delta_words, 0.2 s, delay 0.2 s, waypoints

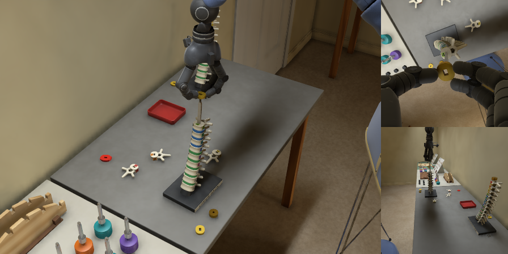R 31 812 1168, -3 100 -8, 85 7 52, 20, tips 0 -21 159, 15 21 160, -15 20 159. Base. Camera 1183, 0 62 78, 100 0 0

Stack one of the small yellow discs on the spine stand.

R down 12 tipaway 1 cw 1 tipright 1 close 14t500506497i500495497m500496498 B500500500
